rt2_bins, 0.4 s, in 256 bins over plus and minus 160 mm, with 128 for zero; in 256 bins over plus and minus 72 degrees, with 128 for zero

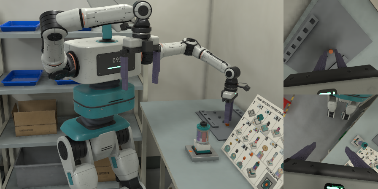R 431 -93 1166, 0 0 -100, 0 100 0, 128. L 331 589 820, 0 0 -100, 36 -93 0, 33. Base. Camera 1350 -830 1514, -74 60 -31, 62 78 1

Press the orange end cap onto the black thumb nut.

0 128 128 128 128 128 128 0 128 128 116 128 128 128 189 128 128 128
